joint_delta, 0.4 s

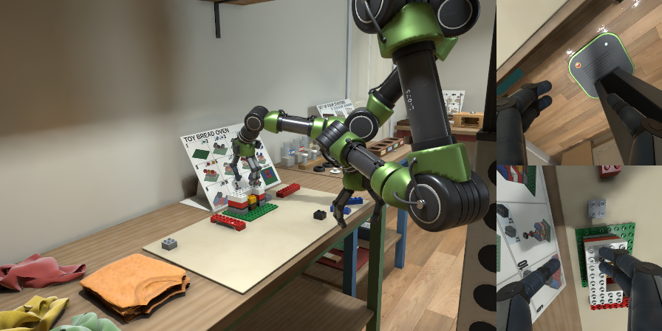R joints -20 31 68 -15 -62 -157, 686 -31 906, -1 0 -100, -100 2 1, 53, tips 0 -35 145, 12 35 147, -12 35 147. L joints -29 -29 134 41 -109 89, 201 78 897, 0 1 -100, -67 -74 -1, 75, tips 0 46 146, 12 -45 147, -12 -45 147. Torso joints 675. Base. Camera -192 996 1317, 62 -74 -26, -77 -63 -4

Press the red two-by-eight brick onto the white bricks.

R581392687547434416491t500504500i500497500m500496500 L499499500499502500501t500500500i500500500m500500500 B500500500
